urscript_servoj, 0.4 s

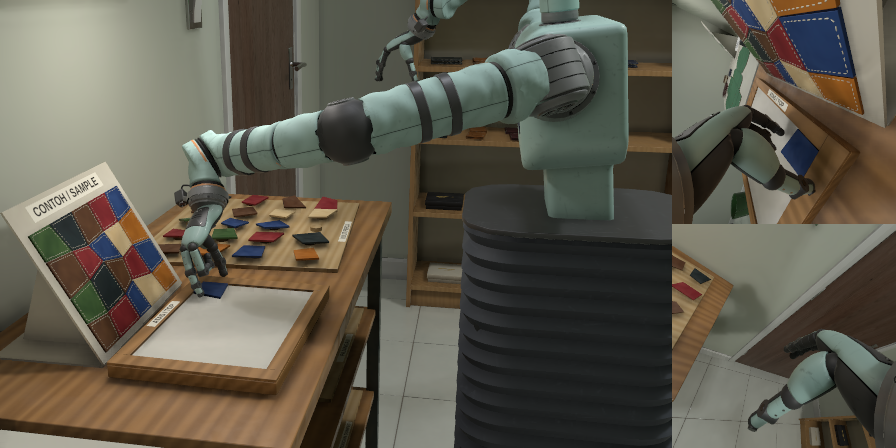R joints 32 142 -25 140 102 -51 90, 361 -377 274, 0 0 -100, 91 -42 0, 81, tips 13 -10 103, 18 89 104, 3 90 105. L joints 74 42 -74 57 105 -131 154, 561 337 38, -31 1 -95, -13 -99 3, 46, tips 13 1 104, 12 -79 105, 5 -36 62. Torso joints 250. Base. Camera 146 1393 486, 19 -93 -30, -98 -20 0
servoj([0.5575, 2.4721, -0.4426, 2.4393, 1.7813, -0.8926, 1.5756]) # right
rq_move(0) # right
set_thumb([0.013, -0.010, 0.103]) # right
set_index([0.018, 0.089, 0.104]) # right
set_middle([0.003, 0.090, 0.105]) # right
servoj([1.2928, 0.7352, -1.2845, 1.0007, 1.8387, -2.2897, 2.6905]) # left
rq_move(109) # left
set_thumb([0.013, 0.001, 0.104]) # left
set_index([0.012, -0.079, 0.105]) # left
set_middle([0.005, -0.036, 0.062]) # left
set_torso([0.250])
set_base([0.000, 0.000, 0.0000])

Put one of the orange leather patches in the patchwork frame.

servoj([1.3172, 0.7947, -1.2576, 1.2332, 1.7302, -2.2503, 2.5802]) # left
rq_move(108) # left
set_middle([0.005, -0.037, 0.062]) # left
